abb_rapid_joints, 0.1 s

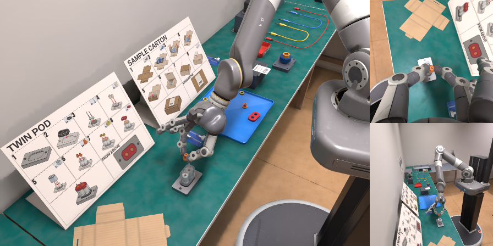R joints 53 53 54 140 39 -16 -18, 491 118 135, 35 45 -82, 84 -53 7, 8, tips 0 -16 176, 30 111 167, 0 15 178, -30 114 166. Torso joints 818. Camera 289 750 880, 23 -69 -68, -95 -31 -1
MoveAbsJ [53.3,52.6,54.3,139.7,38.5,-15.6,-18.0], vmax, fine, tool0;
g_MoveTo 7.7;
Set_thumb [0.0,-16.0,175.8];
Set_index [30.3,110.7,167.3];
Set_middle [0.0,15.0,177.9];
Set_ring [-30.3,113.6,166.3];
Set_torso [817.7];

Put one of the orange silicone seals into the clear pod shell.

MoveAbsJ [51.5,55.4,53.9,138.9,37.2,-16.9,-18.0], vmax, fine, tool0;
g_MoveTo 0.0;
Set_thumb [0.0,-12.4,174.4];
Set_index [30.3,110.8,167.3];
Set_middle [0.0,10.2,176.2];
Set_ring [-30.3,117.1,163.4];
